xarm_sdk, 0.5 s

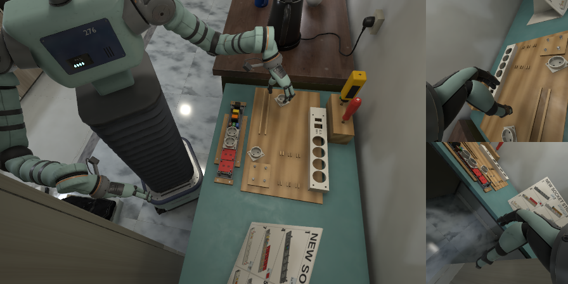R 438 -49 109, 0 0 -100, 47 88 0, 81, tips 13 -10 103, 18 89 104, 3 90 105. L 315 536 168, 0 0 -100, -91 -41 0, 51, tips 12 -7 105, 18 -71 105, 4 -71 105. Base. Camera 769 163 819, -50 12 -86, 38 92 -9
right.set_servo_cartesian([438.0, -49.4, 108.8, 179.9, 0.1, 151.9])
right.set_gripper_position(850)
right.move_thumb(12.6, -10.4, 103.3)
right.move_index(17.8, 89.0, 104.3)
right.move_middle(3.4, 89.6, 105.3)
left.set_servo_cartesian([315.4, 535.7, 167.9, 179.8, -0.2, -65.7])
left.set_gripper_position(543)
left.move_thumb(12.2, -7.2, 104.7)
left.move_index(17.9, -71.3, 105.2)
left.move_middle(3.5, -71.1, 105.3)
base.move(0.0, 0.0, 0.0)

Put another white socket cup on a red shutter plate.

right.set_servo_cartesian([438.6, -49.6, 108.6, 179.9, 0.0, 151.9])
right.move_thumb(12.6, -10.3, 103.3)
left.set_servo_cartesian([257.3, 606.9, 87.9, 180.4, 0.2, -82.9])
left.set_gripper_position(544)
left.move_index(17.9, -70.7, 105.2)
left.move_middle(3.5, -70.6, 105.4)
